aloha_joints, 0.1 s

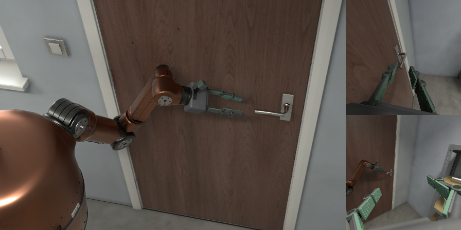R joints 29 43 7 125 -77 59 -45, 467 -91 1187, 32 94 -7, 89 -28 36, 138. L joints -1 30 62 132 -150 85 -22, 421 669 1015, 70 57 -43, 40 -81 -43, 40. Torso joints 338. Camera 967 -372 2301, -41 52 -75, 83 55 -8
[-0.019, 0.518, 1.079, 2.306, -2.612, 1.486, -0.389, 0.29, 0.504, 0.756, 0.118, 2.181, -1.343, 1.036, -0.794, 1.00, 0.338]

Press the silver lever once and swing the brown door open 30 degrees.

[0.000, 0.644, 1.007, 2.243, -2.661, 1.629, -0.404, 0.29, 0.505, 0.756, 0.118, 2.181, -1.343, 1.036, -0.794, 1.00, 0.338]
